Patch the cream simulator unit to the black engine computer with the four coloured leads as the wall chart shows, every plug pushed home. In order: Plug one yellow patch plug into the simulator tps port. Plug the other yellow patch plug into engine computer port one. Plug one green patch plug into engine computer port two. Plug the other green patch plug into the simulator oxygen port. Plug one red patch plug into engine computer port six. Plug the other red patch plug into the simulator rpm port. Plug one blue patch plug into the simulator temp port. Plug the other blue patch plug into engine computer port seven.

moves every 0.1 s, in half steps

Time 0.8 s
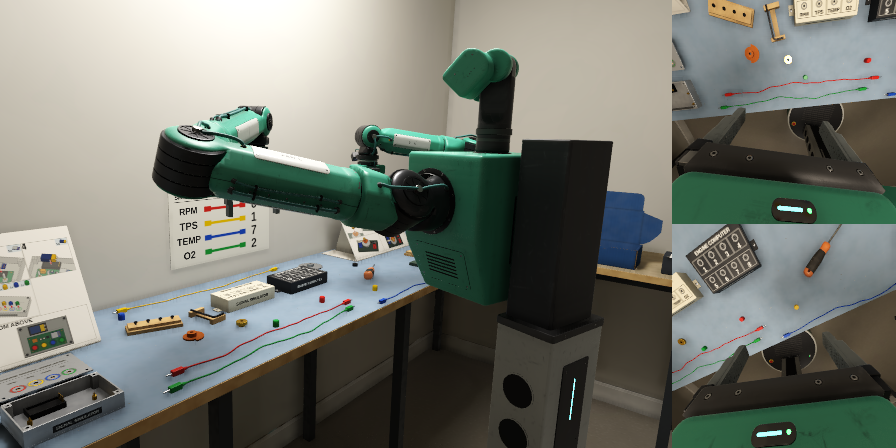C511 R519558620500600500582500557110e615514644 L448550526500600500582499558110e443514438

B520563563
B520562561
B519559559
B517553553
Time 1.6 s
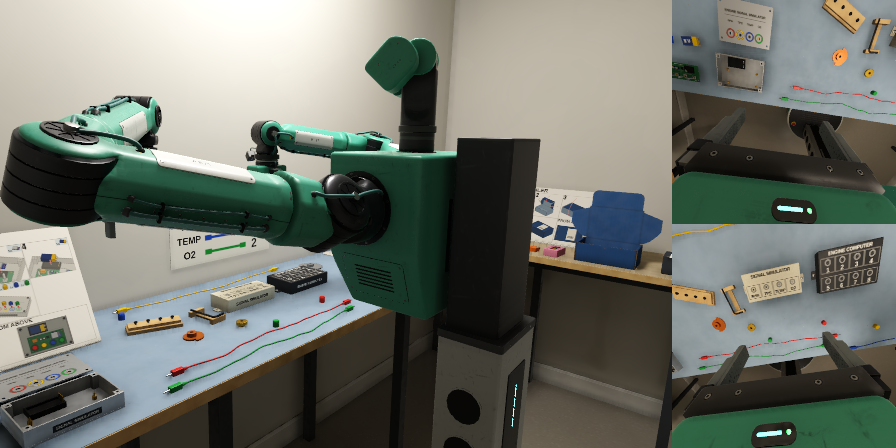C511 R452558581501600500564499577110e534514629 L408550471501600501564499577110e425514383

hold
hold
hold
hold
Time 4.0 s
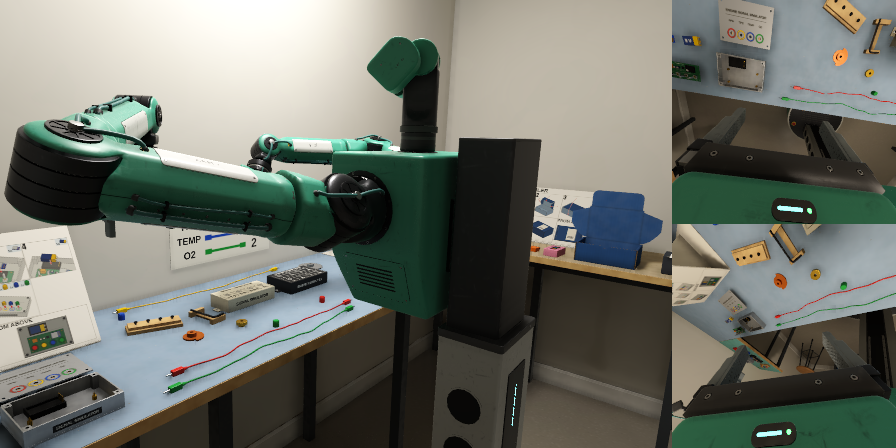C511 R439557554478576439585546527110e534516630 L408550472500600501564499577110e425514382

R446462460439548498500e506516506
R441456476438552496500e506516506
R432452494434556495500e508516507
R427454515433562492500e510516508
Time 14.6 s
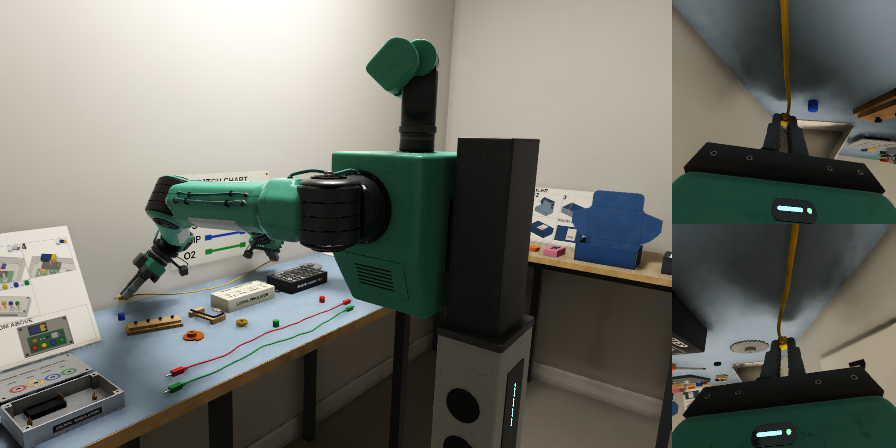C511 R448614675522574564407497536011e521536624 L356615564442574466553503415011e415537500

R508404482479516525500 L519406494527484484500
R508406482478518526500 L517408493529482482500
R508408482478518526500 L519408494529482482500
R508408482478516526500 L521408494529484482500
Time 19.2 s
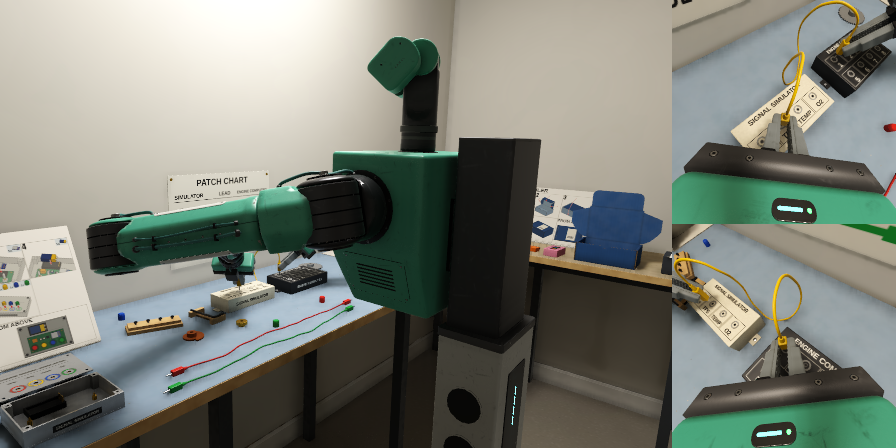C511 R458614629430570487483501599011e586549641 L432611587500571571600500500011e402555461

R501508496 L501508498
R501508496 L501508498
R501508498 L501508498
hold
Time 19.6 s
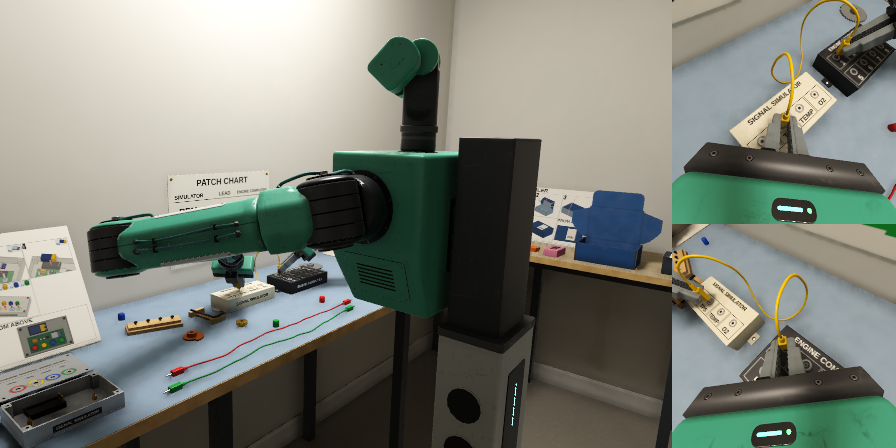C511 R458615628430570487483501599011e586550641 L432613587500571571600500500011e403556461

hold
hold
R501512496501500498500 L501514496
R501524496501500496500 L501526496498500499500
R503532497502500494500 L502534494494500500500e502504511
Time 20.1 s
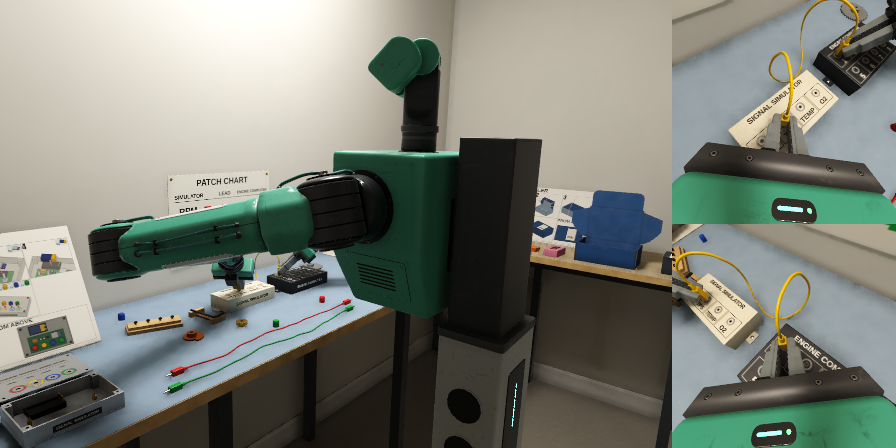C511 R458617628430570488483500599011e585551641 L432614587500570571600500500011e403557460

R505534498501500490500 L502536494490500499500
R505530498 L502534494
R505528498 L502528494
R505518498500500494500e491498501 L502518494494500500500
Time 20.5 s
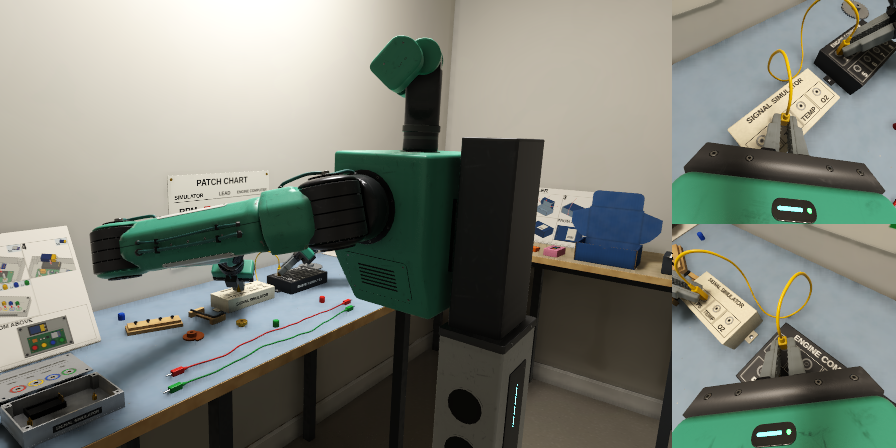C511 R458618628430571489483499599011e584551641 L432615587500570571600501500011e403557461

R503506497499500497500e497494501 L501506496496500499500
R503500497 L503500497
R501496496500500500500 L503496499498500499500
R501494496500500500500 L503494497
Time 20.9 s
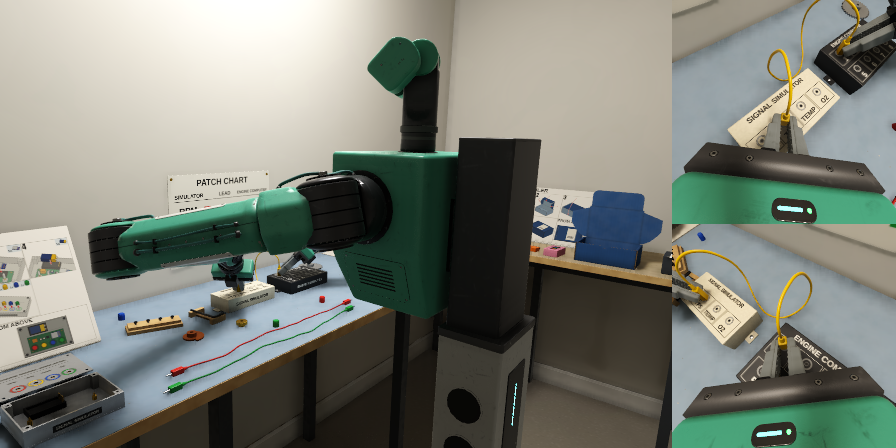C511 R458618628430570488483500599011e585550641 L431615587500571571600500500011e403557461

hold
hold
R501496496500500500510 L503496497500500500510
hold
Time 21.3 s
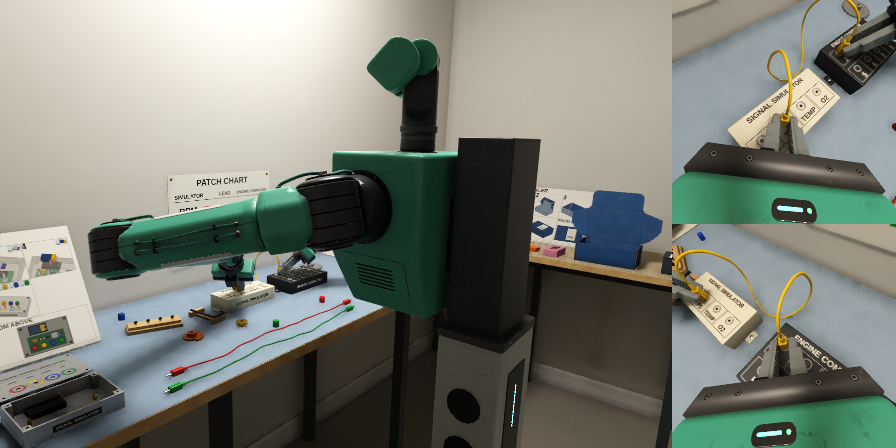C511 R457618628430571488483500599021e585550641 L432615587500571571600500500021e403557461

R501498496 L503498497
hold
R503500499 L499500497
R504494499 L499494496
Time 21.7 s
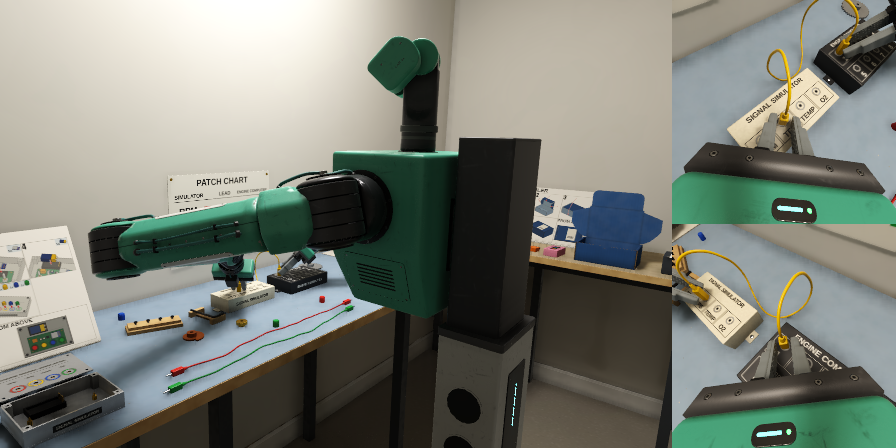C511 R458618628430571488483500599021e585550641 L432615587500571570600500500021e403557461

R513480500 L501480485
R522466499 L500466475
R535450497 L500452458
R542442493 L502446446
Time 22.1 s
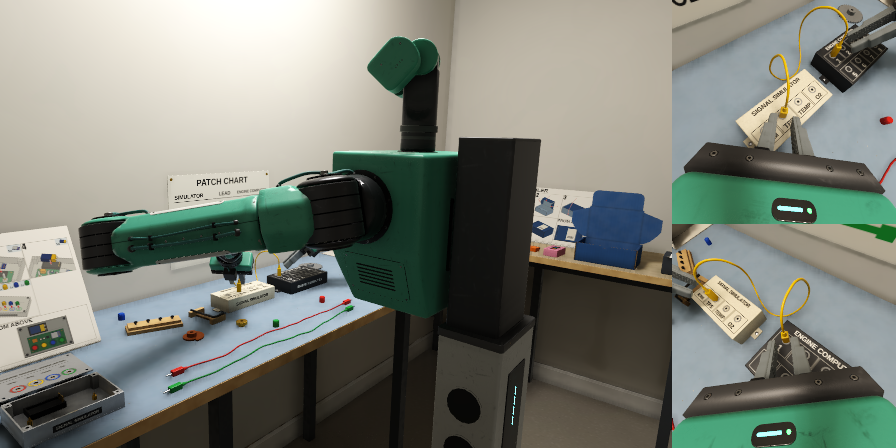C511 R463610629430571488483500599021e590548641 L432607580500571571600500500021e401553456

R543438485504496493500 L500444437493500502500
R540442476509492486505 L498448432484502503515e489440458
R535448465514490477500 L495454427474504502500
R534456461518488472500 L495462420467504504500
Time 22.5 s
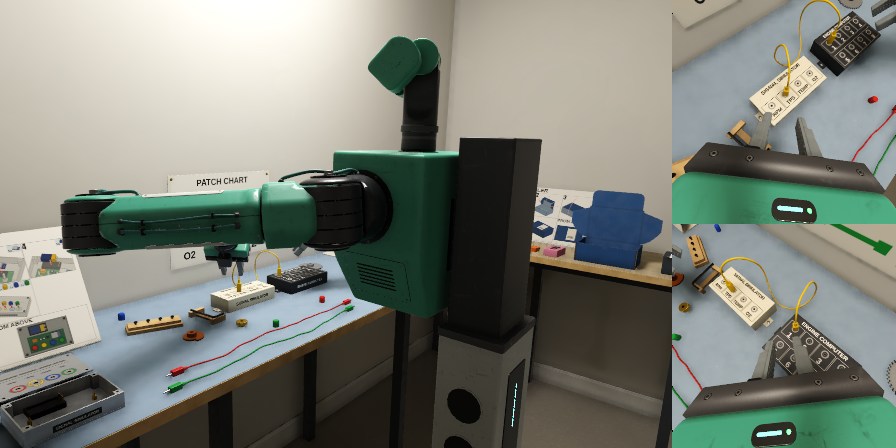C511 R470600625437577489479496598026e596541641 L431598568500578563600501499036e399542446

R533466454519486468500e470462507 L497470416463504504500
R533476452519486468500 L497480415463504504500
R535488453519488468500 L498492413463504502500
R536496451517488468500 L496498412463504502500e503466484
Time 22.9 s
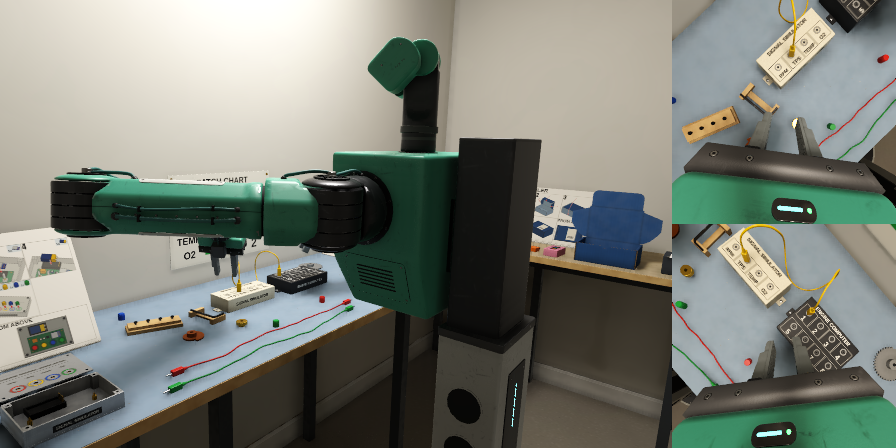C511 R479594614459591497467488594026e591534642 L431594548499592539600503495036e399533441

R536502451517488468500 L496504412463504504500
R535508453520486467500 L496508412463504504500
R535514453520486467500 L498514413463504504500
R533516452519488468500e432478500 L495516414463504504500
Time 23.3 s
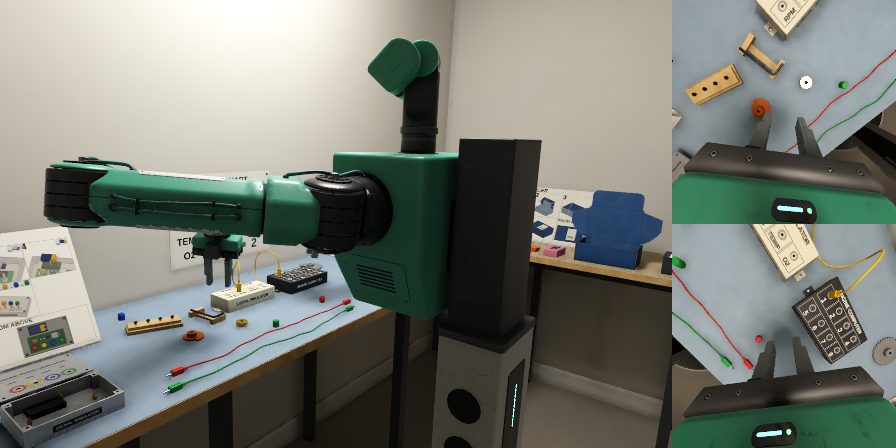C511 R485596606479598506456485589026e580531642 L430595533497599517600504491036e400528436

R535516453517488468500 L495516414463504504500
R535516453517486468500 L498516413463504504500
R535518453517486468500 L499518415463504504500
R535518453519488468500 L497518415463502504500
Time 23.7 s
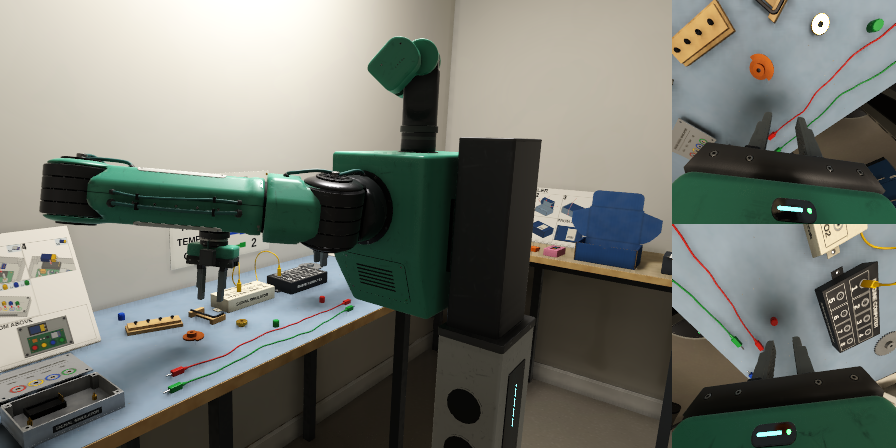C511 R493599595503598520443485581026e565527641 L429600513494599487599504487036e400526434

R535520453519488468500 L497518416465504505500e501494498
R534520455519488468500 L497520416465504505500
R536522455519486468500 L499520417465504505500
R536526455517486468500 L498524419463504504500
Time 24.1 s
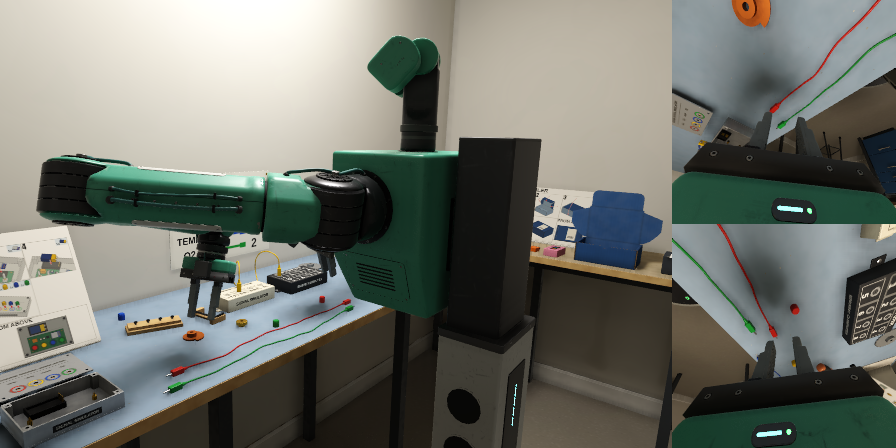C511 R499603587520592533434487574026e546527637 L428604497491594466599503484036e400526433

R534528455517488470500e407504462 L497526421463504504500
R534532457517488468500e395490447 L499530422463504504500
R530534462519488468500e395490441 L499534430465504505500
R526536467519488470500e401492437 L498534442466504505500
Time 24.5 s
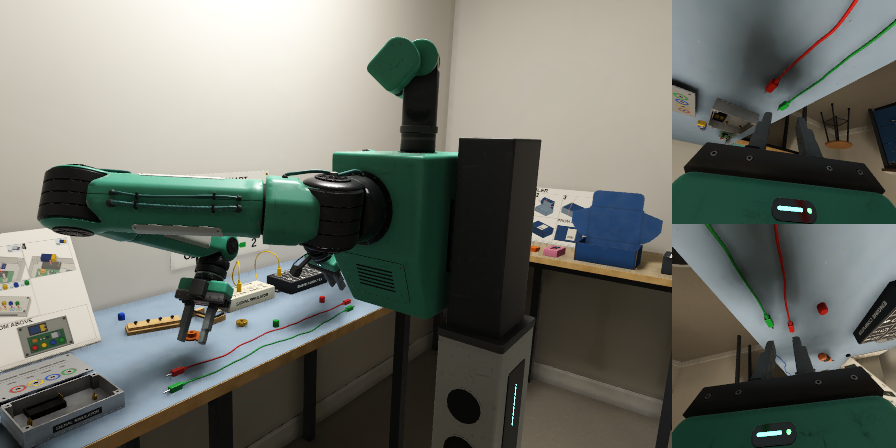C511 R506611578537578550424495565026e526526627 L427612480487579440598501479036e400530434

R522534474515490475500e421504446 L501532454473502504500
R518528479508492482500e448518461 L502526463480502502500
R514522484503496491500 L501518473489502502500
R512516489 L502512482
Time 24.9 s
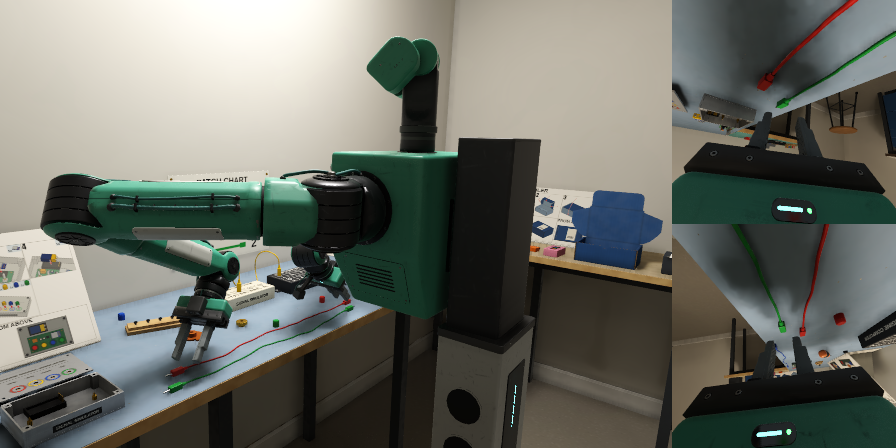C511 R509617574543570556421500561026e513529617 L427617472484571431598500478036e399534437

L503506491
hold
R503500499
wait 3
R504498501
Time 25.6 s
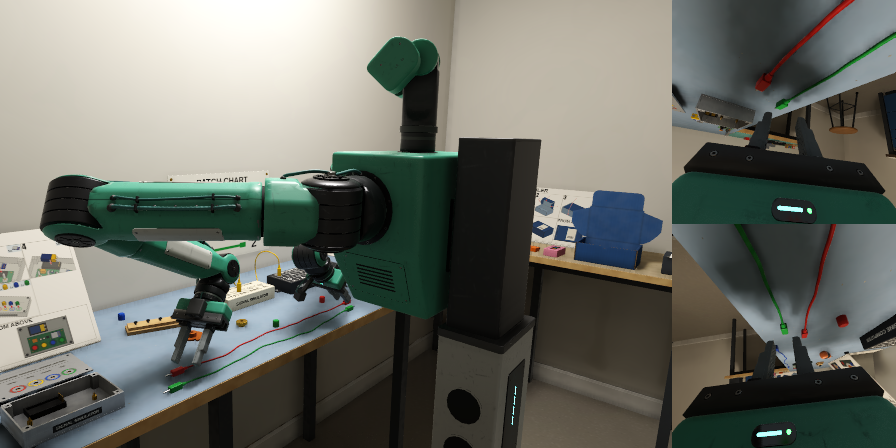C511 R509617573543571556421500561026e513530617 L427618472484571431598500478036e400534436

R506500502 L503498503
hold
hold
L503498499
hold
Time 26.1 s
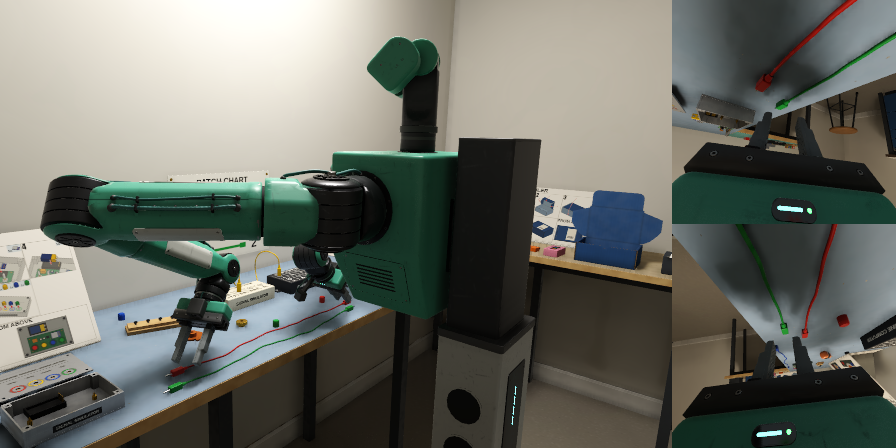C511 R510617574543571556421500561026e513530617 L427618472484571431598500478036e400534436

R508506509 L499506491
R518520523 L491520476500498500500e501500485
R523532531e514508509 L488530466e504508476
R520536528e518518515 L491534470500498500500e503514478
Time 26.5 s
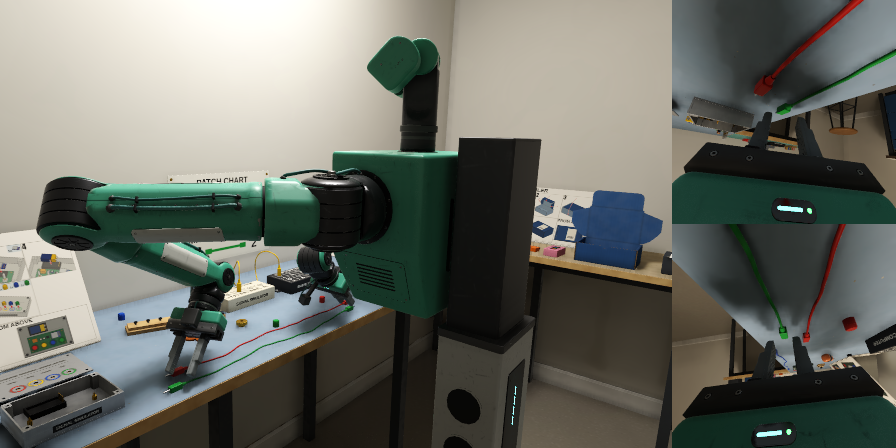C511 R513622578543571556421500561026e515531619 L425623467485571431598500479036e400535433

R514530520 L495532477
R511524512 L498522489
R506514506 L502512494
R504506501
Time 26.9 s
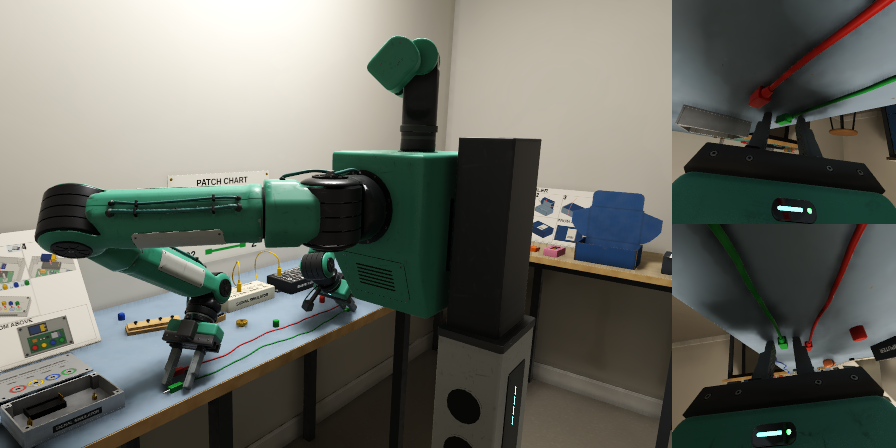C511 R514627581543571556421500561026e517535621 L424627465485571431598500479036e400537431

hold
R501498498500500500474 L501502498500500500464
hold
hold
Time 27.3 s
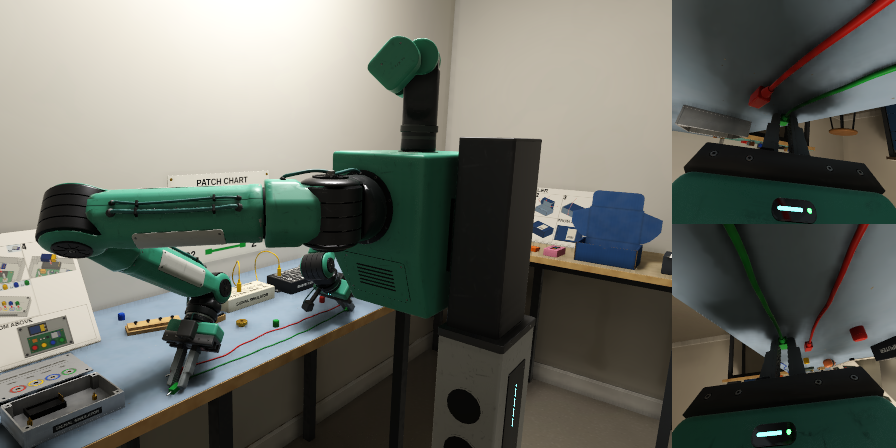C511 R514627580543571556421500561011e517535621 L424627465486571431598500479011e400537431

R502500501
hold
hold
R498470495 L507472504
R493440489 L511442510
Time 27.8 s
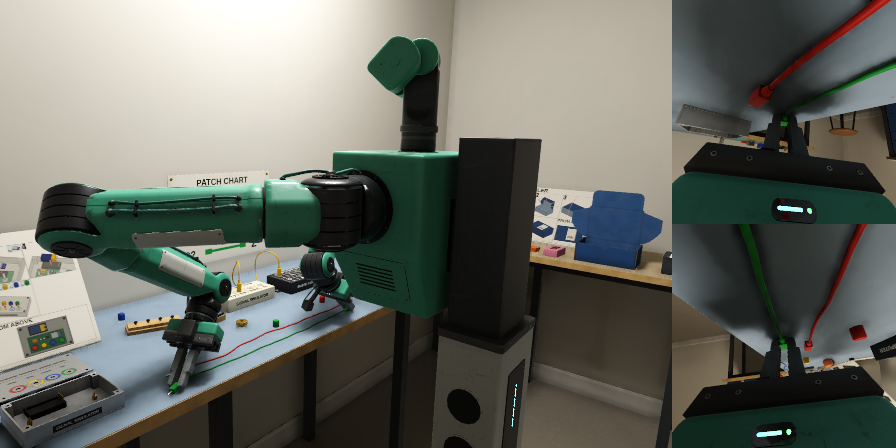C511 R514625580543571556421500561011e517534621 L424625465486571431598500479011e400537431

R489412483 L518410517
R487396481e499424491 L521394520e501450498
R486388478e491394476 L520386522e504440506
R484388478e494386468 L520386522e506420515
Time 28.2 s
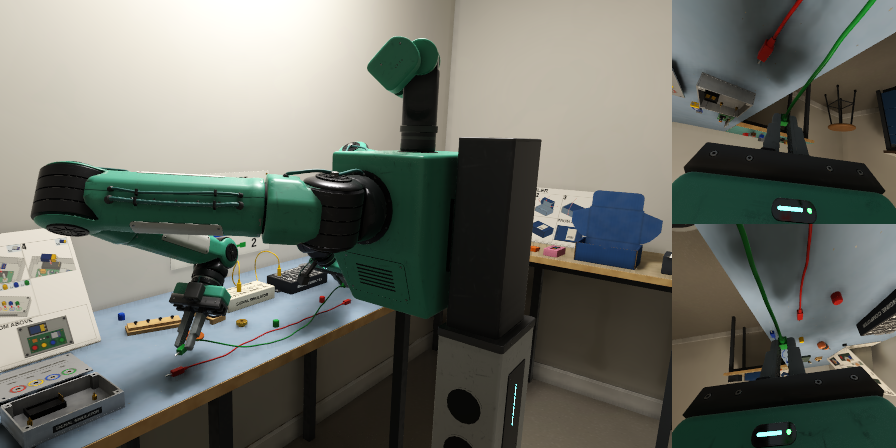C511 R511605576543571556421500561011e517517619 L428605469485571431598500479011e401527429

R484388478e501378460 L520386522e511402525
R485392482500500500500e514386465 L523388527500498500500e515400524
R485396489497502508500e534384469 L527392539506498500500e522402522
R484406497493506515500e558406490 L531402551515498499500e525410521
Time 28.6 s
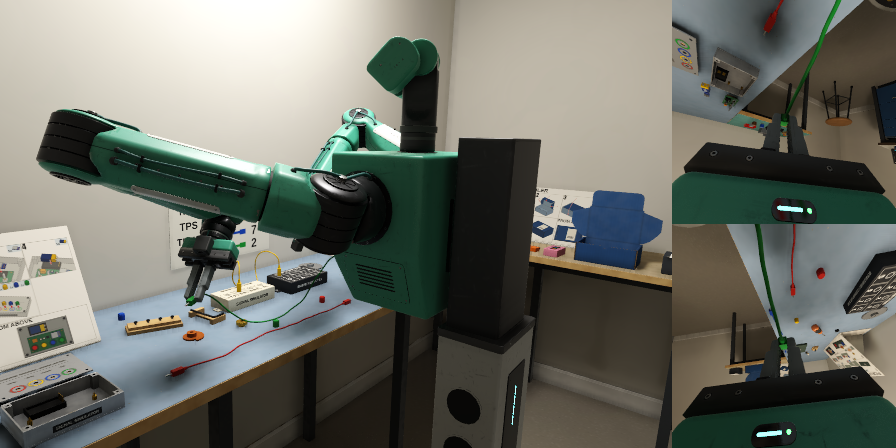C511 R507582572542572555421499562011e520492612 L432582475486573433598500480011e404506434

R483424511486510523500e578440520 L536422569524498498500e519432524
R483444524482512528500 L539442589531496496500e513456530
R485470537481512530500 L541470603535496495500e507476542
R485488544483512532500 L542490607535496495500e503486552
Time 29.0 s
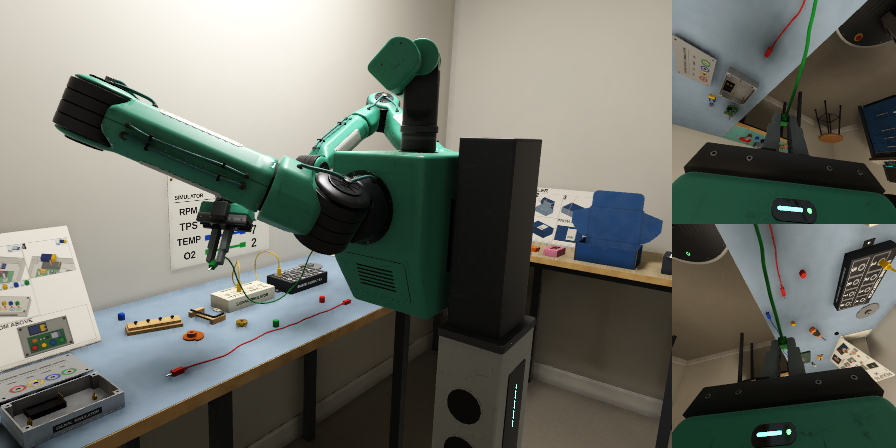C511 R503570576532585543427493568011e538484619 L440569492489585449598502482011e407495440

R486500546483514532500 L540502607535496497500e500494555
R488504547481514532500e594546559 L539506608537496498500e500500555
R488504547481512532500e595554556 L541508609537496496500e497516554
R488504549483512532500 L541508609537496496500e495522553
